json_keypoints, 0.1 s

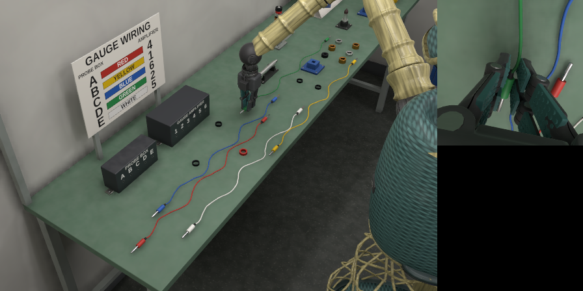R 649 -504 44, 0 0 -100, -91 41 0, 12. Base. Camera 454 1111 1226, 15 -74 -65, -98 -19 0
{"arm": {"points": [648.9, -504.5, 164.5, 663.6, -511.0, 44.5, 634.2, -497.7, 44.5]}, "base": [0.0, 0.0, 0.000]}

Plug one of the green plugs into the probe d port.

{"arm": {"points": [656.8, -483.8, 201.3, 668.4, -487.5, 81.5, 650.4, -478.7, 81.1]}, "base": [-0.1, 0.0, 0.000]}
